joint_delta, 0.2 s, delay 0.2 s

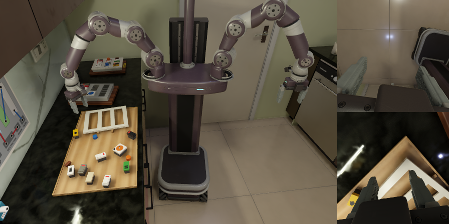R joints 67 32 25 87 -1 36 47, 222 -578 88, -1 0 -100, -91 41 1, 59. L joints 70 14 31 100 0 35 -70, 180 525 138, 0 0 -100, 0 -100 0, 94. Torso joints 755. Base. Camera 1131 -27 770, -79 -6 -61, -6 100 -2

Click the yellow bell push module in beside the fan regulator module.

R387566465416506551254500 B500500500
